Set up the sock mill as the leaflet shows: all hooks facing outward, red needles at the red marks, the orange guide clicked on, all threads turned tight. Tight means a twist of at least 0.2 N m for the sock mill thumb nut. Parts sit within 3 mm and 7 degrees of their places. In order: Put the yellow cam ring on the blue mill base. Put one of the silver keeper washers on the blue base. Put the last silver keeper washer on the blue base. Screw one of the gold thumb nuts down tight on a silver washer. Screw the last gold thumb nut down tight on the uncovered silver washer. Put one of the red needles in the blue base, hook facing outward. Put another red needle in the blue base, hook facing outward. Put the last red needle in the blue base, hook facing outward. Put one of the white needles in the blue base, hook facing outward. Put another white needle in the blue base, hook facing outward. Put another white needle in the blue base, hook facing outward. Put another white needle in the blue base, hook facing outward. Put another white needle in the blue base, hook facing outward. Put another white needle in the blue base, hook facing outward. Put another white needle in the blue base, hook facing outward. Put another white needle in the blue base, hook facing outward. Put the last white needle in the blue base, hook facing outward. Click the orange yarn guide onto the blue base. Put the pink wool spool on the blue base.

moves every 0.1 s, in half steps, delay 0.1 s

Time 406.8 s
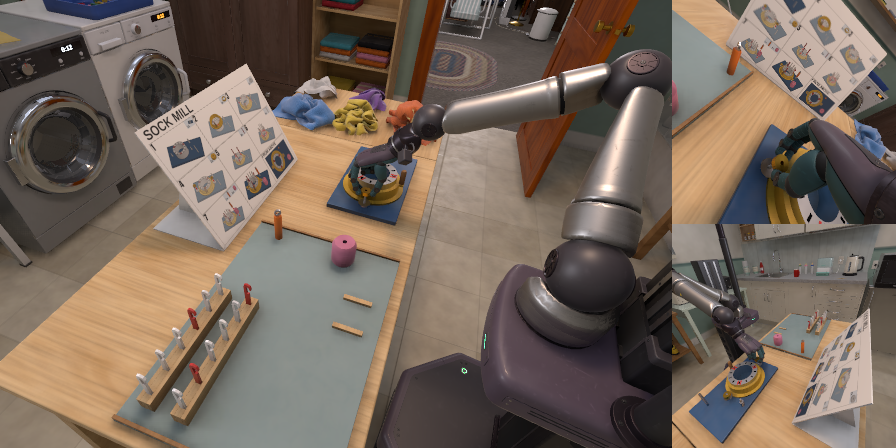C542 R529641437500600500406500534020t515528624i524563625m506563625r490543556l478542551e632552406

hold
hold
R501498496
hold
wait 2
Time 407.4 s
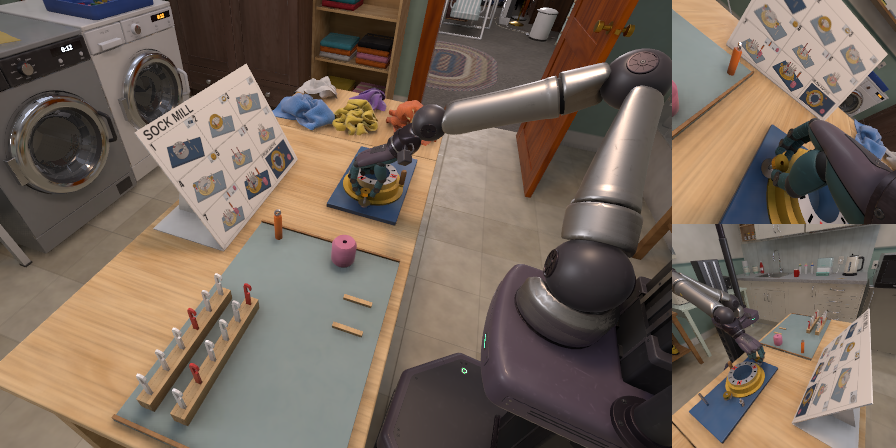C542 R528641436500600500406500534020t515528624i524563625m506563625r490543556l478542551e632552406

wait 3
R501500498
R502502497503498502500
R503504495
hold
R501504498
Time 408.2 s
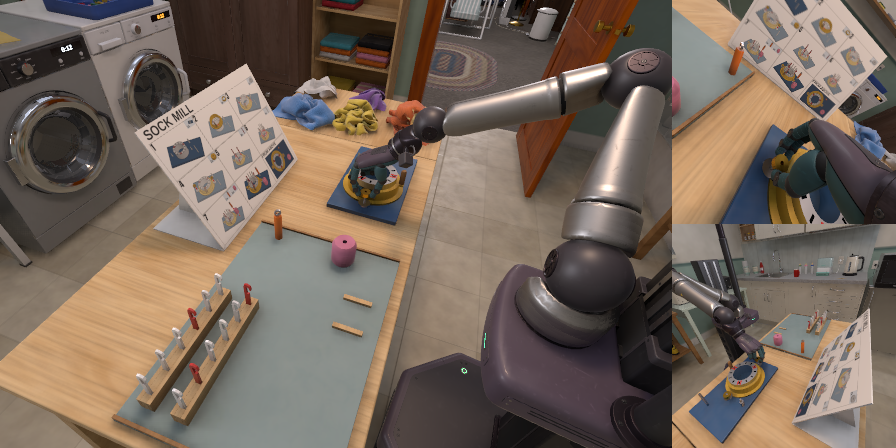C542 R529641436499600501406499533020t515528624i524563625m506563625r490543556l478542551e632552406

R501506498
R501508498
R501510498
R501510498
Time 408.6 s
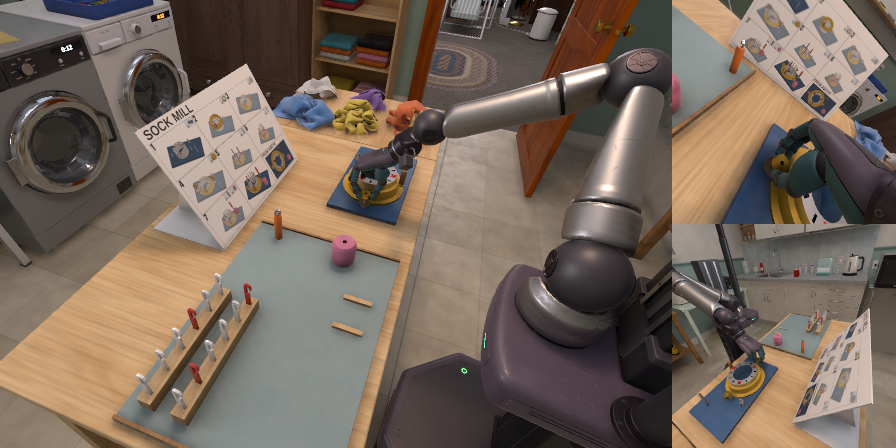C542 R529643436499600501406499533020t515528624i524563625m506563625r490543556l478542551e632552406

R501512498
R501514498
R501512498
hold
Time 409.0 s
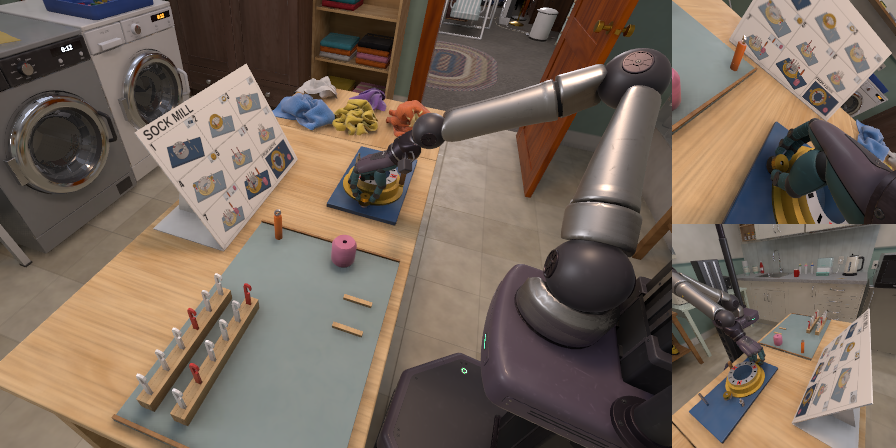C542 R529645436499600501406499533020t515528624i524563625m506563625r490543556l478542551e631552407

hold
hold
R499500497509502497500t500507498i499496499m500496498
R499502497517502492500t500501500i500499500m500499500
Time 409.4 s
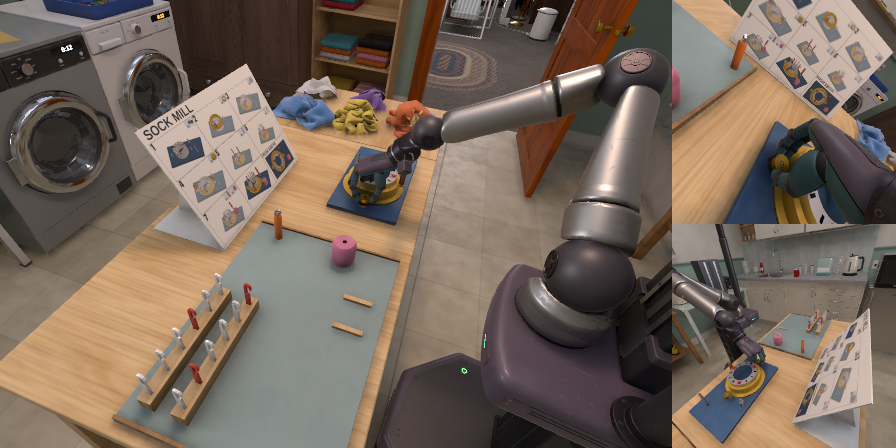C542 R529646436499600502406499533020t515528624i524563625m506563625r490543556l478542551e630551406

R498504496524500490500t500498500i500502500m500502500e430430454
R499504497524500490500t500496500i500504500m500504500
R499502497517500492500t500495500i500507500m500508500r500499502l500499501
R498498499t500495500i500506500r500498504l500499503
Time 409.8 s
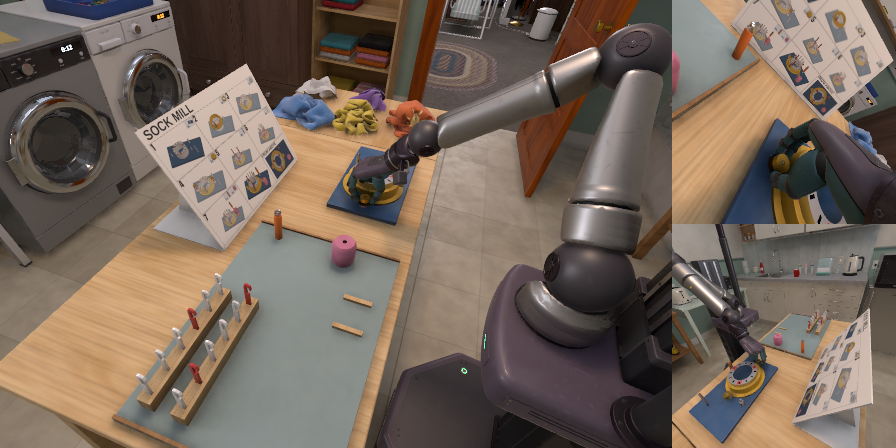C542 R529646436505599515406500534028t515524624i524567625m506567625r490543556l478542551e618539399

R494498508t500499500m500504500r500497505l501498506
R490498515r500499506l500499504
R487500505
R487498491r500500504l500500502
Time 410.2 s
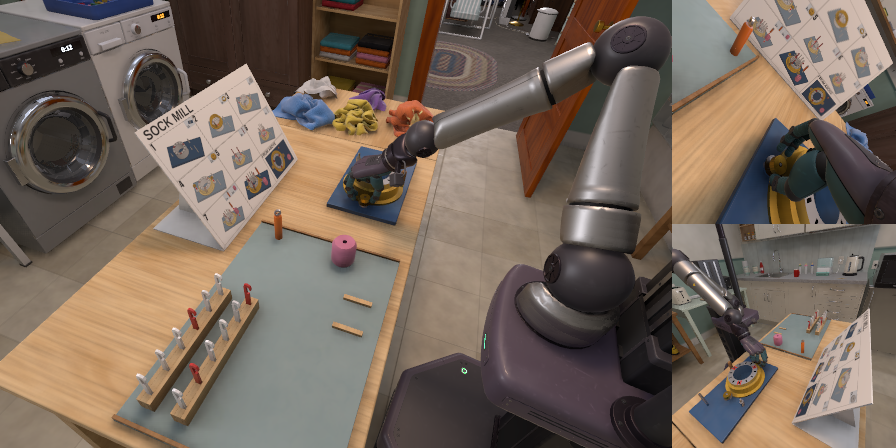C542 R527646438506599516406500534036t515520625i524571625m506571625r490541563l478540556e616540399

R485498480
R480498479t501505499r500500502
R474498485t503507499l501500502
R468498493t504510499r500500501
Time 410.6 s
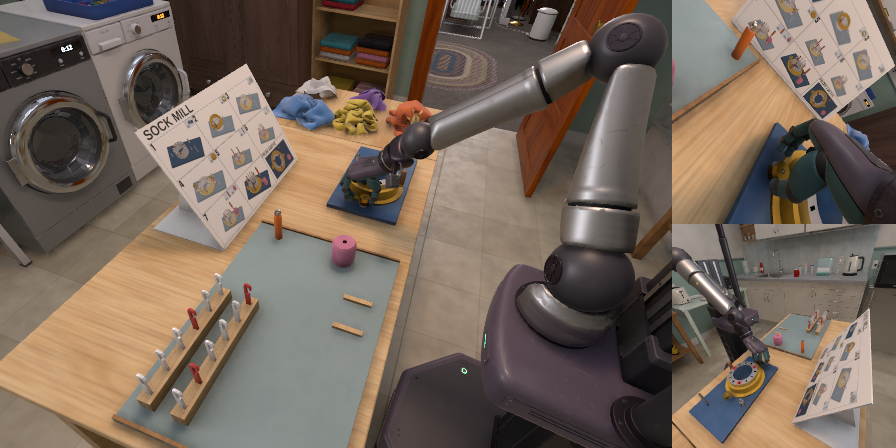C542 R525646435506598516406500534041t513515625i524571625m506571625r490541565l478540558e612538398

R467498502t504512499e483510515
R471498500t501515499l500499501
R501498477t498515498
R538498448t496510498
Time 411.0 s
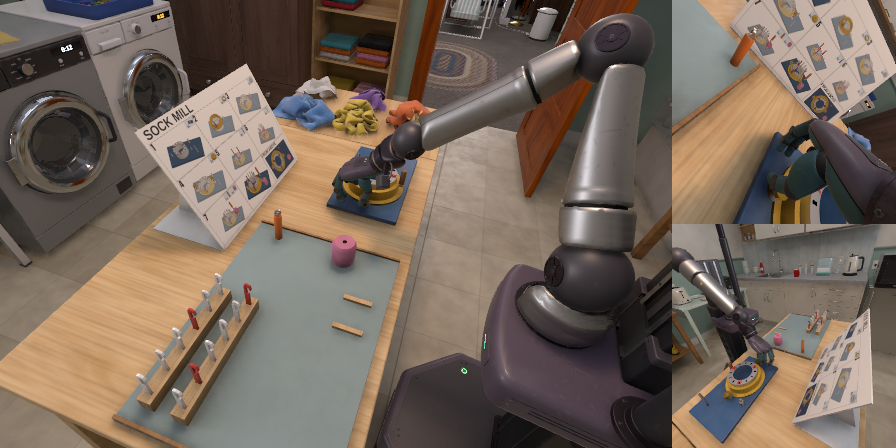C542 R520646434506599516406500534029t517527624i524571625m506571625r490540566l479539559e609538398

R572498448t498499500
R585498471t499494501
R559500499t499493501
R519500511
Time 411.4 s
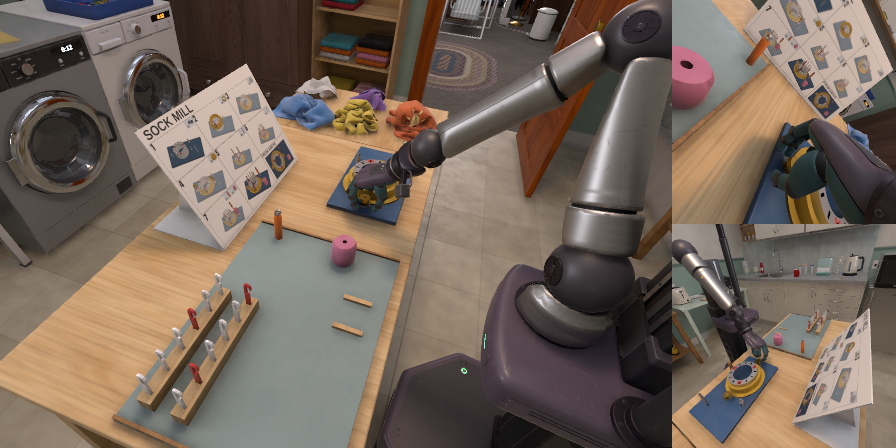C542 R532646428505598517406500533032t515525624i524571625m506574626r490540566l478539559e613531389

R495502518t500498500m500497499
R490502522m500496499
R494500527m499497499
R499500530
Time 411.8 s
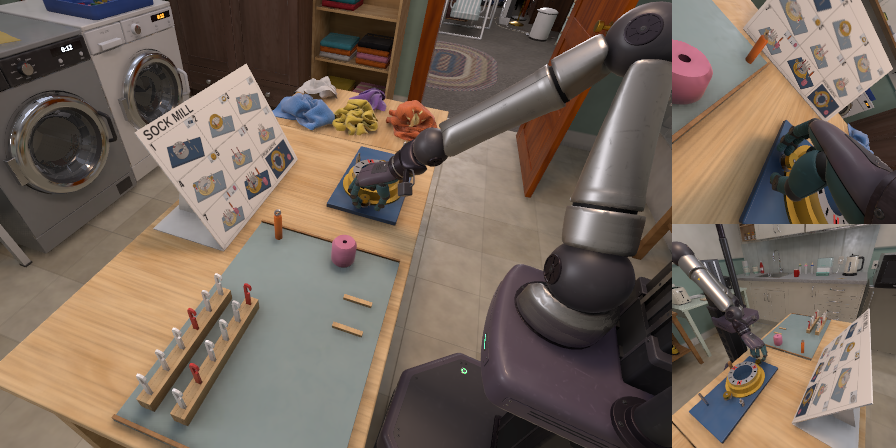C542 R530646430505599516406500533033t515523624i524571625m508573625r490540566l478539559e614534392

R503500534m498496500e526526530
R503500534
R492498533m499494499
R475498526m499494499
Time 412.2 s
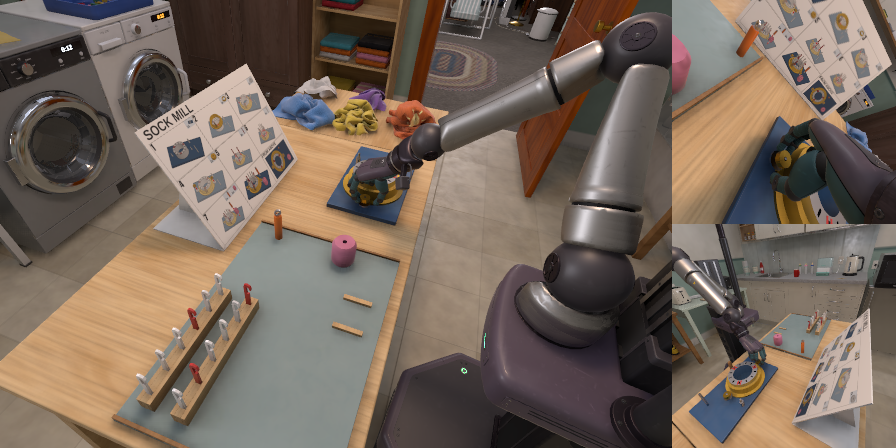C542 R530646436506599516406500534032t515523624i524571625m506570625r490540566l478539559e618539397

R472498510m500499500
R478498490m501502500
R482498480
R479498478
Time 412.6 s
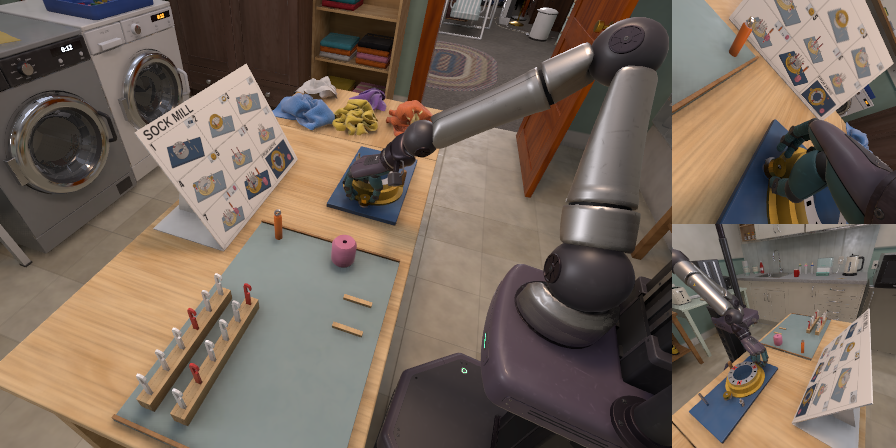C542 R526646437506598516406500534037t513518624i524571625m506570625r490540566l478539559e615539399

R474498485t503506500
R471498492t503509500
R478498500t503512499
Rt501514498
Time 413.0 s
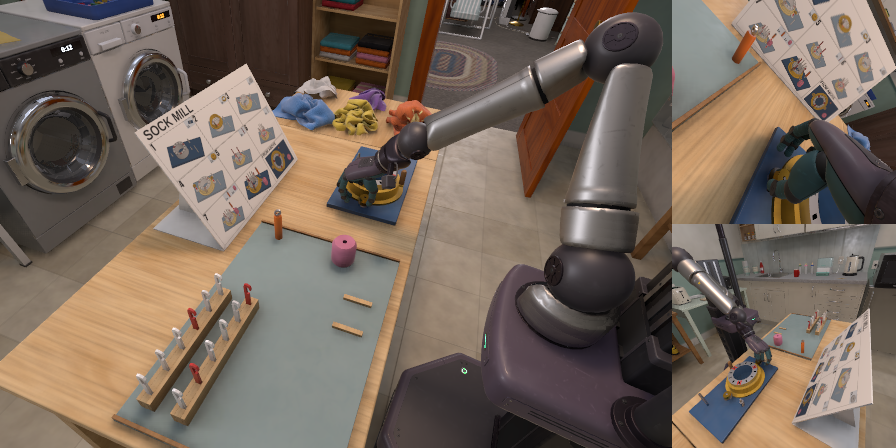C542 R522646435506599516406500534040t518515625i524571625m507570625r490540566l478539559e611538398

Rt498515498
Rt496512498
Rt495507499
Rt494503499
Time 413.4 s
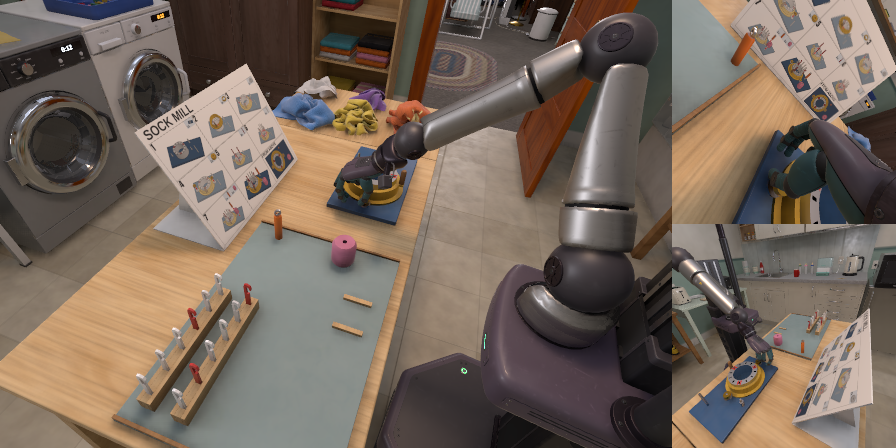C542 R522646435506599516406500534027t520528624i524571625m507570625r490540566l478539559e610539398

R496498502t493501499
R487498505t492499500
R494498491t492499500
R523500460t492497500e496472463
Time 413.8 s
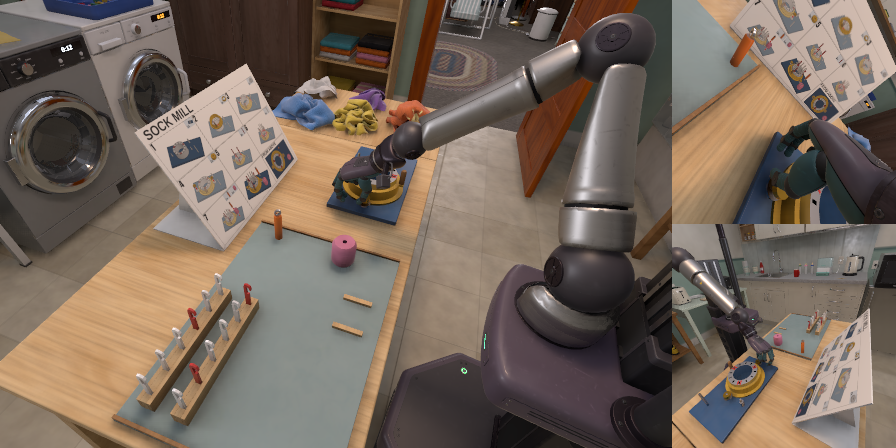C542 R520646435506599516406500534028t516528624i524571625m507570625r490540566l478539559e609539399

R558498447t493497500
R586498459t497495500
R575498486t503496501
R538502504t505497501
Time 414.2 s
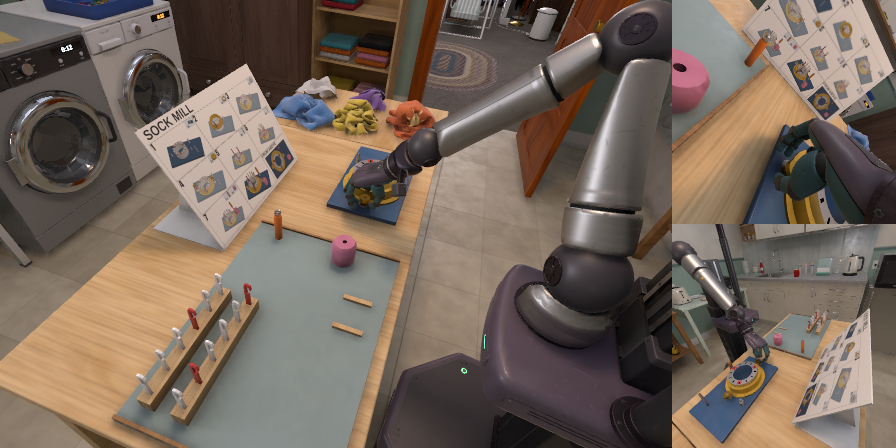C542 R531646428506598517406500534032t511524624i524571625m507571625r490540566l478539559e613532389

R504502512
R489502519
R489502524m498497500
R494500530
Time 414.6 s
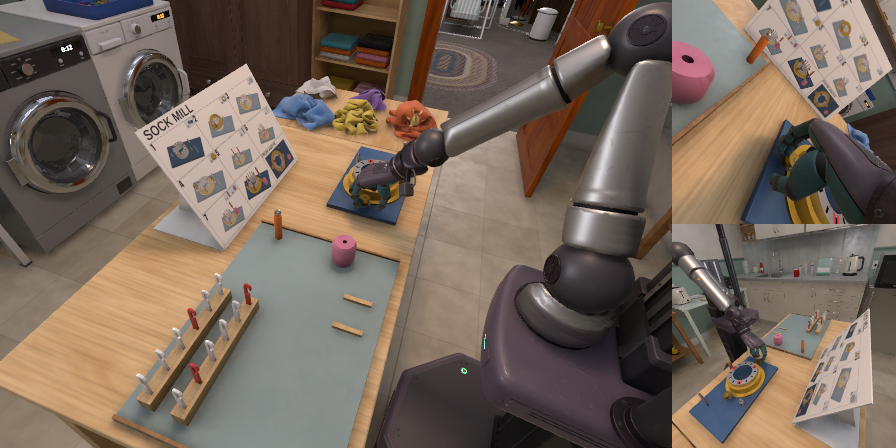C542 R530646430505599516406500533034t515523624i524571625m508572625r490540566l478539559e615534392

R502500533
R507500536m498496500
R499500533
R483500532m499494499
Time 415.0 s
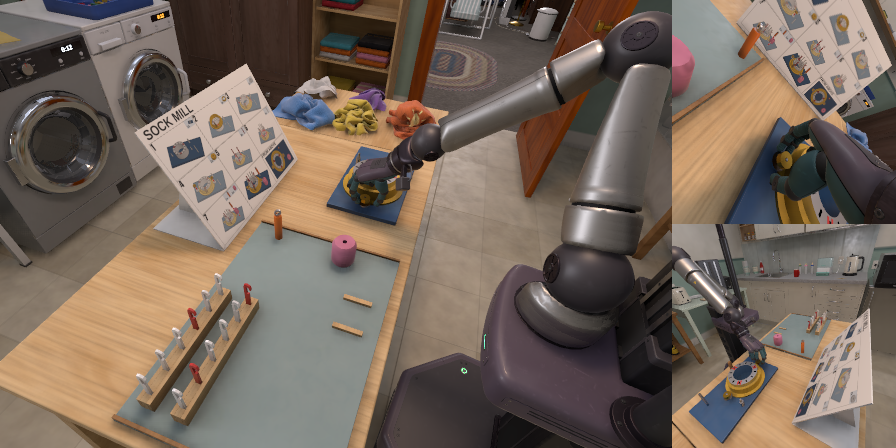C542 R530646436506599516406500534034t515523625i524571625m505571626r490540566l478539559e618538397

R473498518
R474498499m501501500e482506512
R480498484
R480498479
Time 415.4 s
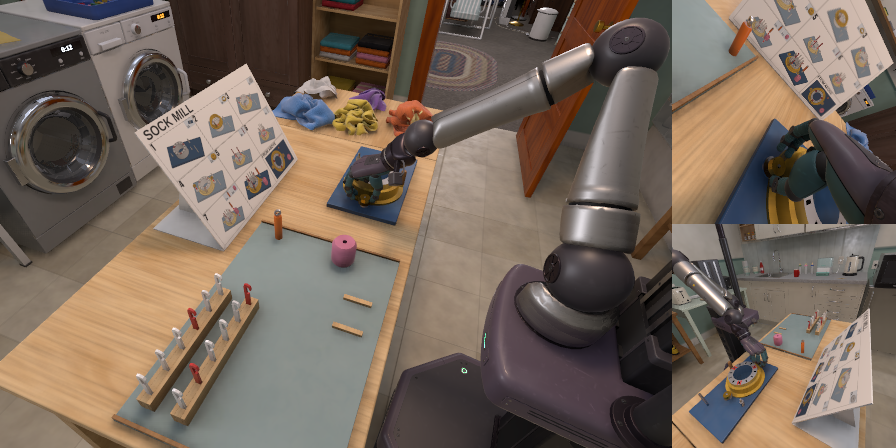C542 R527646437506599516406500534037t513519625i524571625m506570625r490540566l478539559e616540399

R476498481t502505499
R473498489t503508499
R469498496t504511499
R466498503t503514499
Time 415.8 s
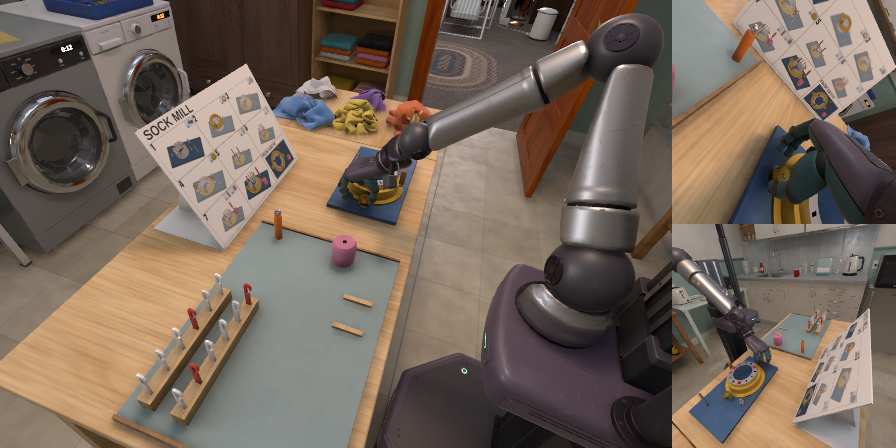C542 R523646435506599516406500534042t516514625i524571625m506570625r490540566l478539559e612539399

R485498490t500516498
R519498462t497514498
R556498446t497506499e508454438
R584498458t498497501e535460442
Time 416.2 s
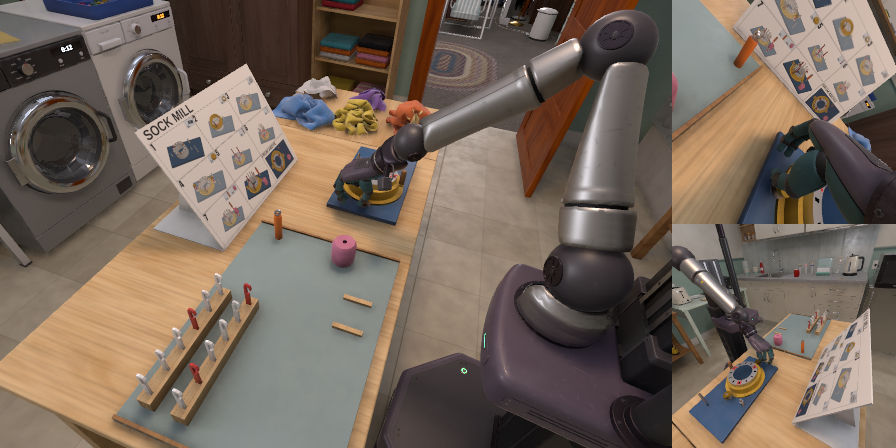C542 R524646430506598516406500534026t516530623i524571625m506570625r490540566l478539559e609535394

R575500486t499493501
R538500504
R504502512
R489502519m499496499
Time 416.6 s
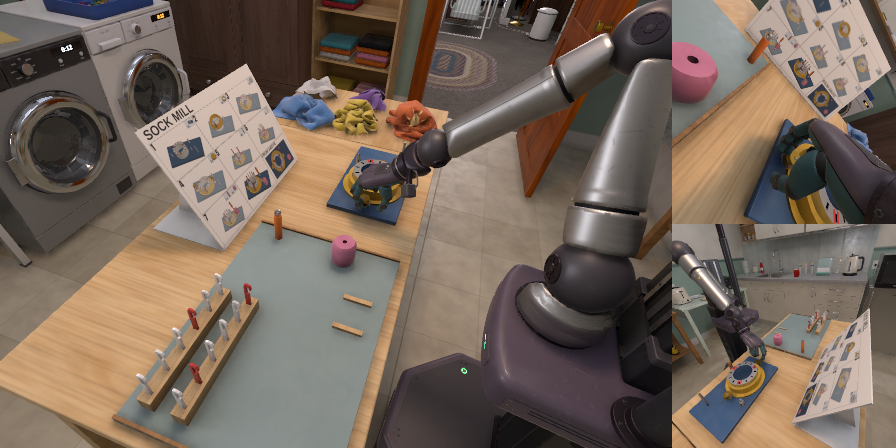C542 R532646428505599516406500533033t515524624i524571625m507573626r490540566l479539559e615533390

R490500525
R494500530
R502500533m498498499
R505500535m498496499
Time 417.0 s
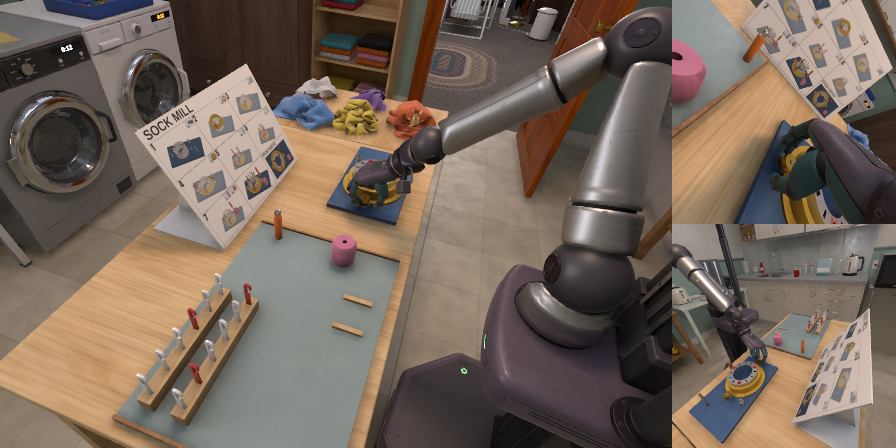C542 R530646432505599516406500533034t515523624i524571625m507574626r490540566l478539559e616536395

R504500529m499494499
R493500517
R488498507
R490498500
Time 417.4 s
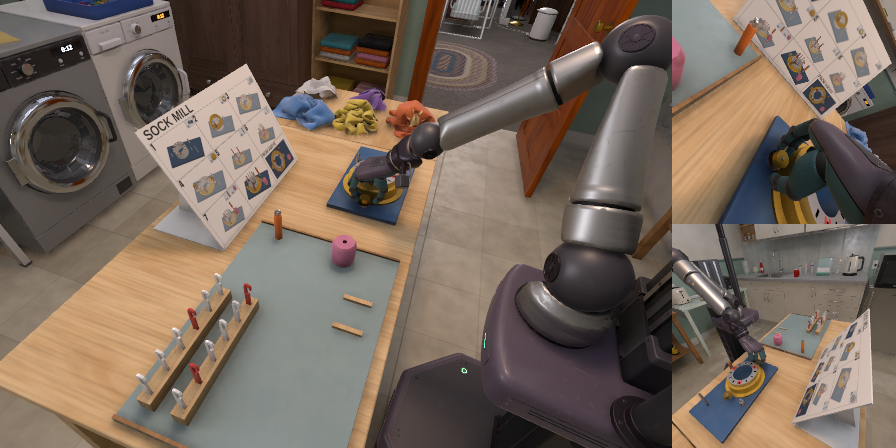C542 R530646436506599516406500534032t515523624i524571625m506569625r490540566l478539559e618538397

Rm500502500
hold
hold
R493500507
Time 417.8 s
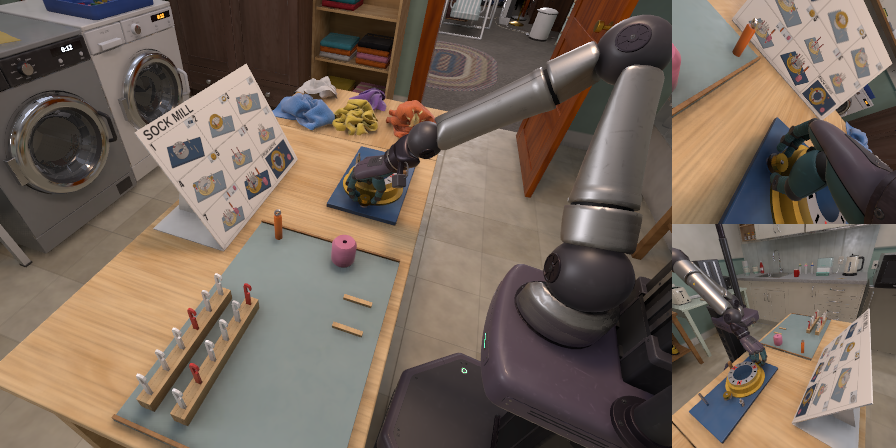C542 R529646436506598516406500534032t515523624i524571625m506570625r490540566l478539559e617539398

R487500515
R485500507
R486498493
R484498482
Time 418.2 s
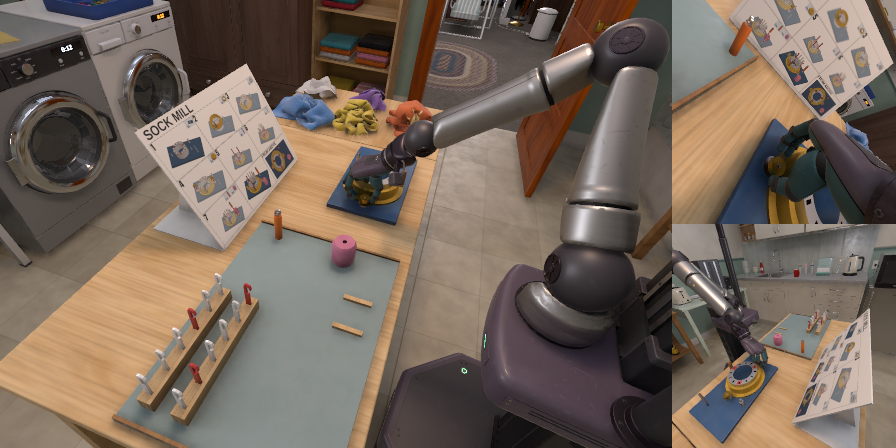C542 R527646438506599516406500534037t515519625i524571625m506570625r490540566l478539559e616540399

R479498478t500505499
R474496485t502507499e480498501
R470496491t503510499
R467498502t503512499
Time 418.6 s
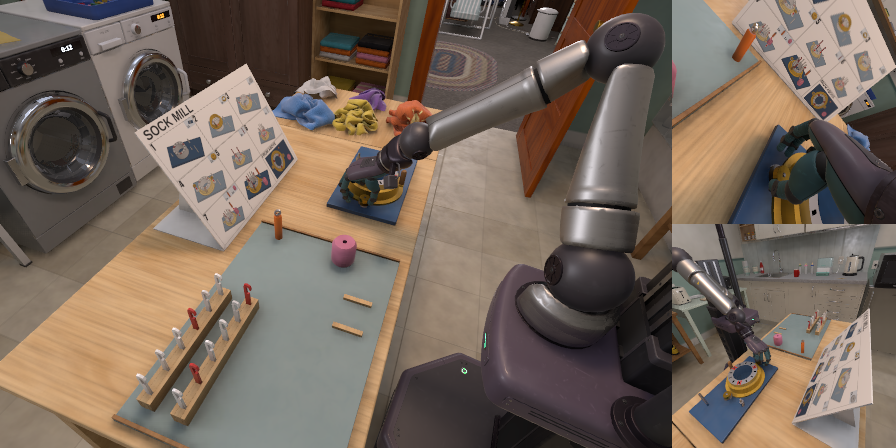C542 R523646435506599516406500534042t515514625i524571625m506570625r490540566l478539559e612539399

R473498501t501515499
R501498477t498515498
R539498449t496509498
R574498449t498500500
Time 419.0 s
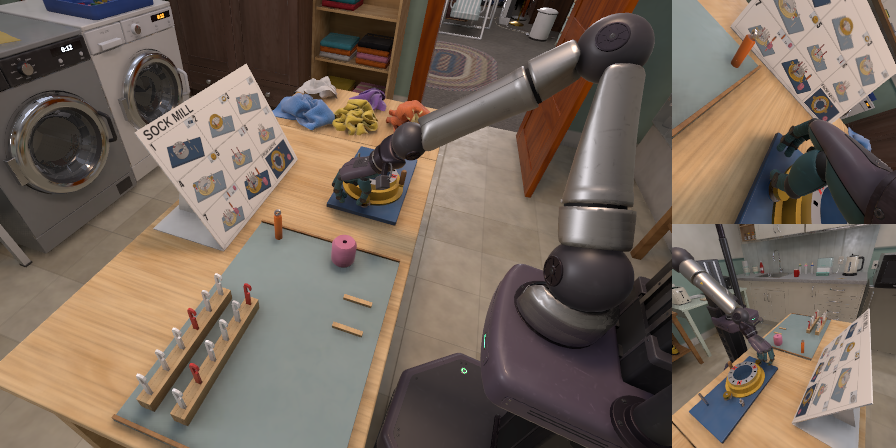C542 R522646432506598516406500534026t516530623i524571625m506570625r490540566l478539559e609536396

R585498471t499495501
R557500498t500493501
R518502510
R495502518e515520527
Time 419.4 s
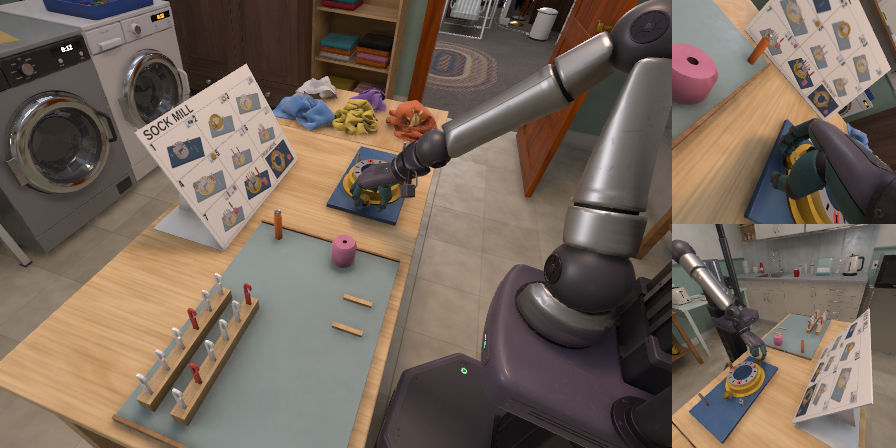C542 R532646428505599516406499533033t515524624i524571625m507574626r490540566l478539559e614532390

R489502524e511524530
R492500529m499498500e514522529
R499500530
R505500532
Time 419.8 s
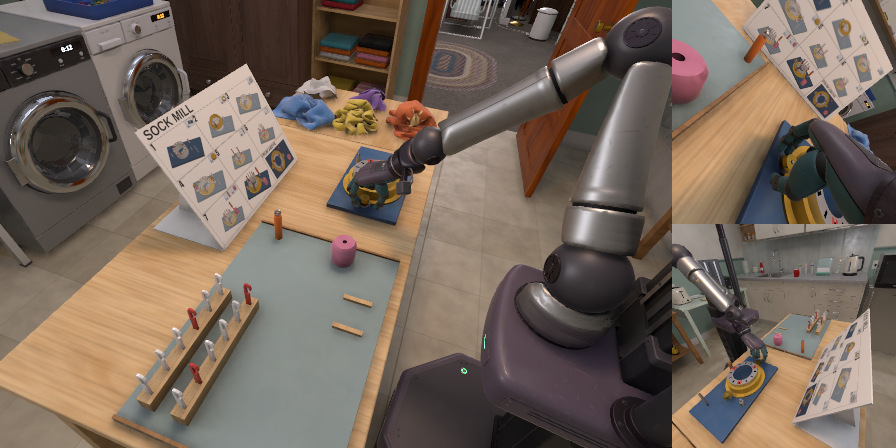C542 R530646432505599516406500533034t515523624i524571625m507573626r490540566l479539559e616536395

R506500533m499495499
R492500533m499494499
R476498527m499494499
R472498510m500499500
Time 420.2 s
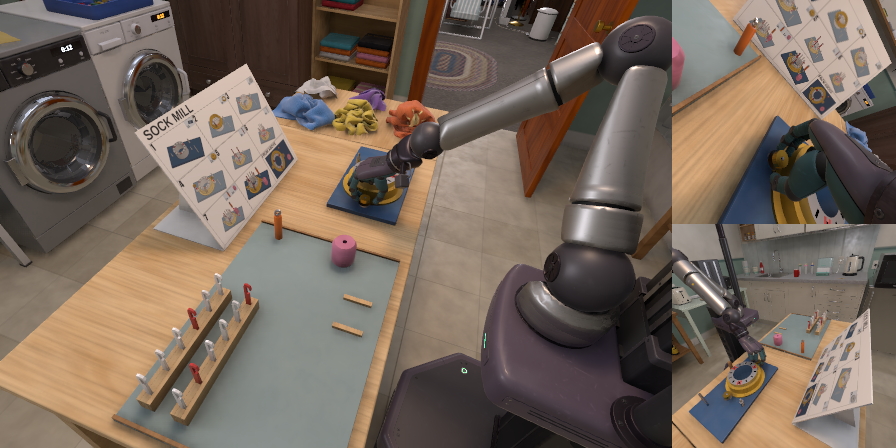C542 R529646438506599516406500534032t515523624i524571625m506569625r490540566l478539559e618540399

R478498490m500502500
R482498480
R479498478
R474498485t503506500
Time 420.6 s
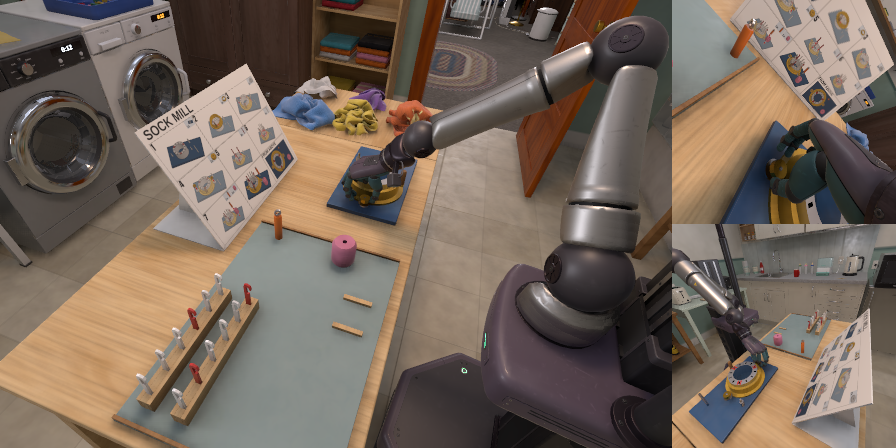C542 R526646436506598516406500534039t512517625i524571625m506570625r490540566l478539559e614539399

R470498494t504509500
R467498502t503511499
R471500500t501515499
R500500476t498516498e492486483
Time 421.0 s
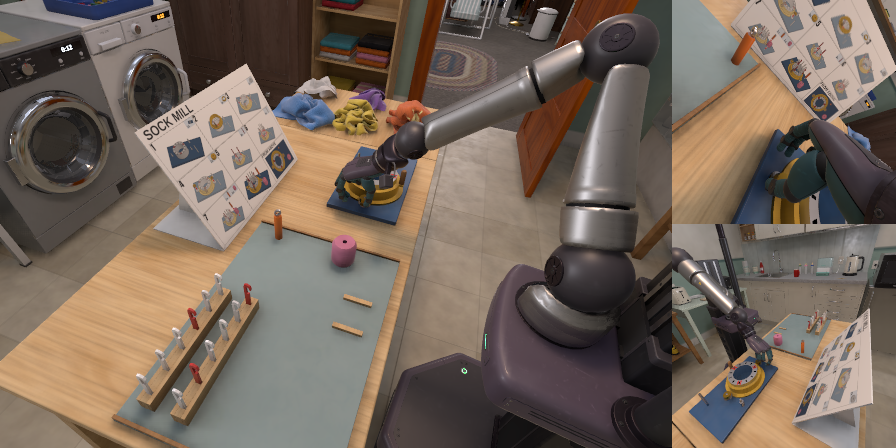C542 R521646435506599516406500534035t519520625i524571625m506570625r490540566l479539559e610539399

R538498448t496511498
R573498450t498501499
R585498471t499495501
R560500497t499493501
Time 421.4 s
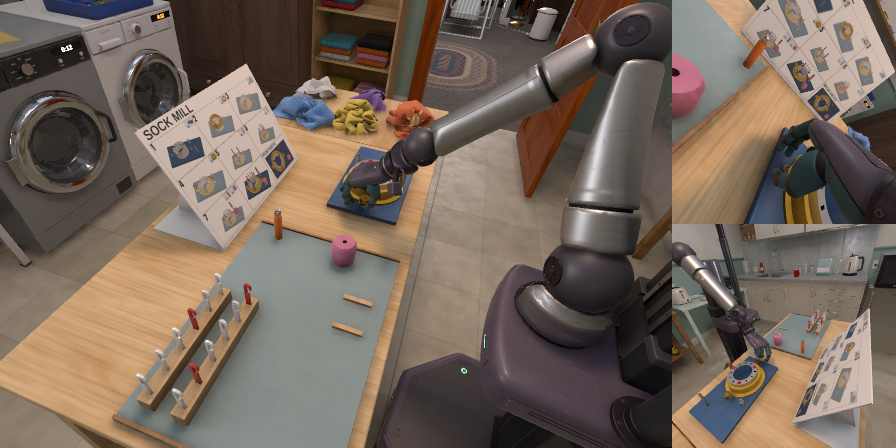C542 R530646428506598517406500534028t515528623i524571625m506570625r490540566l479539559e612533390

R520500509
R495502518m500497500
R489502524t500499500m499496499
R492500529m499498500
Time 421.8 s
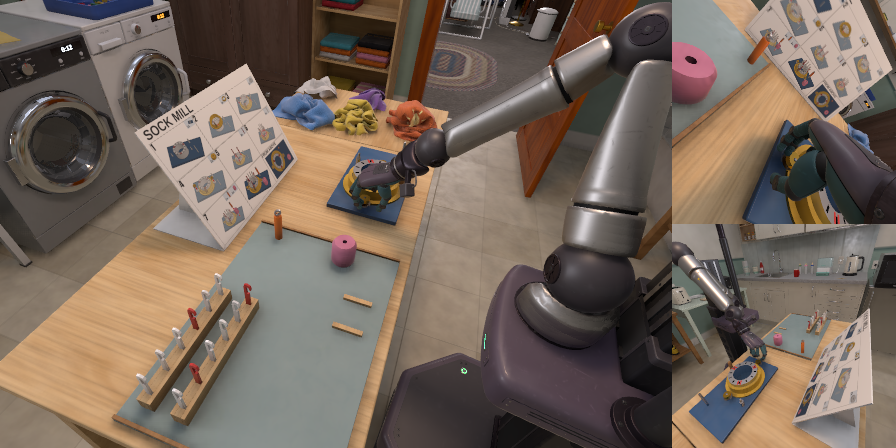C542 R531646429505599516406500533033t515523624i524571625m508571625r490540566l479539559e615534392

R499500533
R503500534m498496500
R505500535
R490500532m498493499
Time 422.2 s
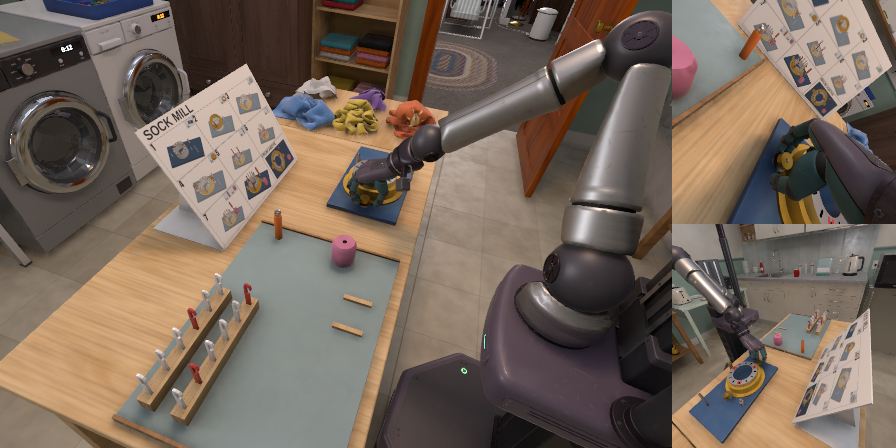C542 R531646435506598516406500533034t515523624i524571625m506573626r490540566l478539559e618538396

R475498526
R472498510m500499499
R478498490m501502500e482500505
R482498480e479492495
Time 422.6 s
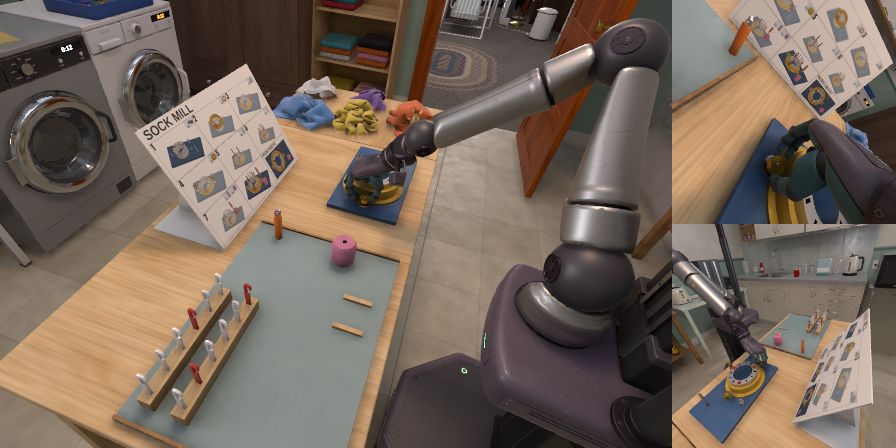C542 R527646438506599516406500534034t514520624i524571625m505568625r490540566l479539559e617540399

R479498478t502504500
R474498485t504506500m500501500
R471498492t505509499
R468498500t504512499
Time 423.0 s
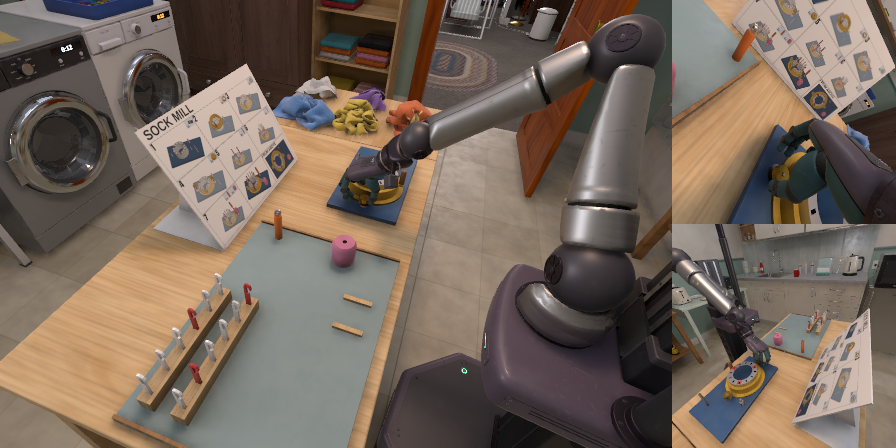C542 R524646435506598516406500534042t516514625i524571625m506570625r490540566l479539559e612539399

R473498501t502514498
R500498476t498514498
R537498450t497509498
R571498449t497501500e521454437
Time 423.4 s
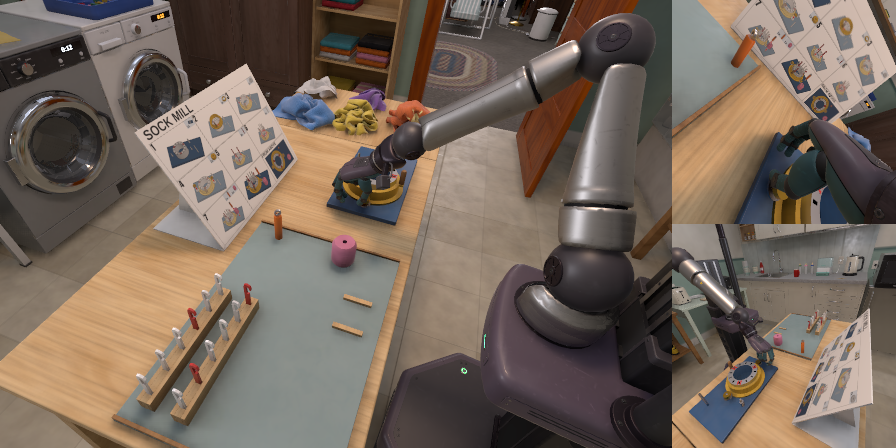C542 R522646432506598516406500534027t517529623i524571625m506571625r490540566l478539559e610536396

R585498471t498495501
R560500497
R520502509t499495501
R495502518
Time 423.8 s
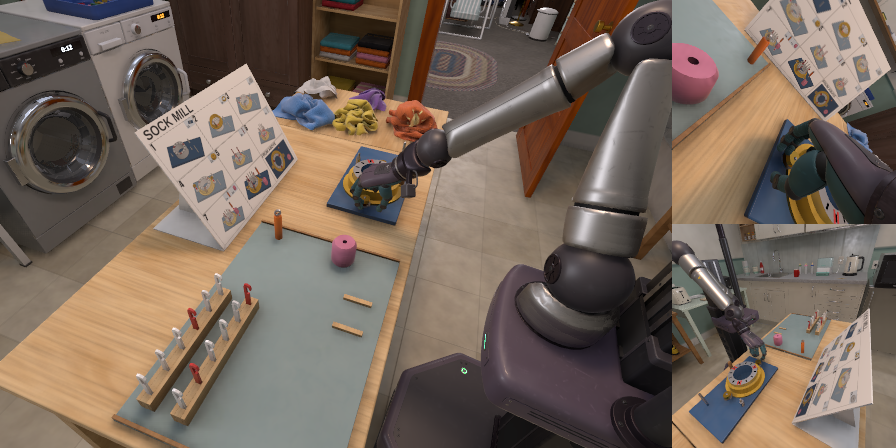C542 R532646428505598516406499533033t515524624i524571625m507574626r490540566l478539559e615533390

R489502524t500499500m499496500
R491500530
R499500533
R505500535m498497500
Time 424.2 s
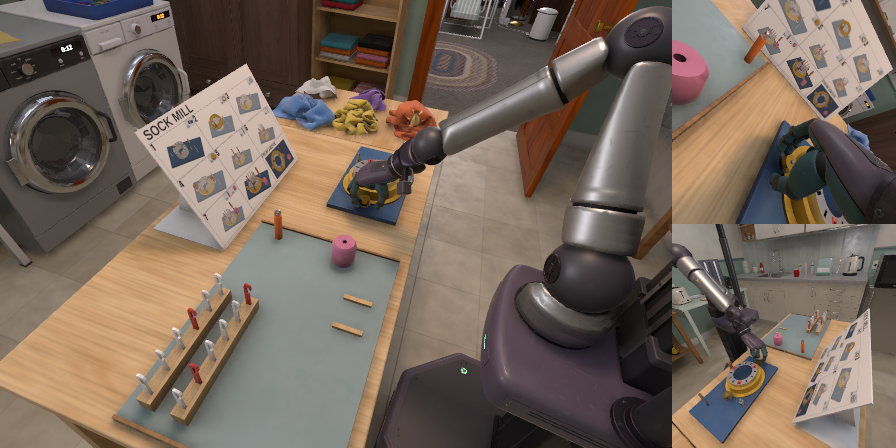C542 R530646432505599516406500533034t515523624i524571625m507574626r490540566l479539559e616536394

R506500533m498495499
R499500523m499493498
R488500511
Rm500496499
